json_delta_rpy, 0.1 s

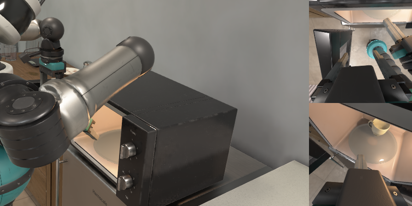R 387 157 129, 69 26 -68, 36 -93 1, 0. L 298 268 218, 0 0 -100, 0 -100 0, 80. Camera -219 -667 644, 68 65 -35, 72 -69 11

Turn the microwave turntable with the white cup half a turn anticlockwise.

{"right": {"position": {"x": 13.3, "y": 14.5, "z": -9.6}, "rotation": {"roll": 0.8, "pitch": -1.0, "yaw": 2.9}}}
